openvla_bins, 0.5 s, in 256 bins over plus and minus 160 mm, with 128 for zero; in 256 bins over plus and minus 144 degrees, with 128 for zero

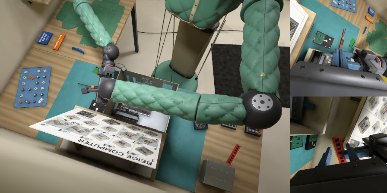R -213 -28 931, -16 98 -10, 46 -2 -89, 46. L -230 -24 897, -45 1 89, 16 -98 10, 2. Base. Camera 1138, -1 -36 -93

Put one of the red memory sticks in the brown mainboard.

132 101 130 128 128 128 108 128 129 128 128 128 128 1 128 128 128
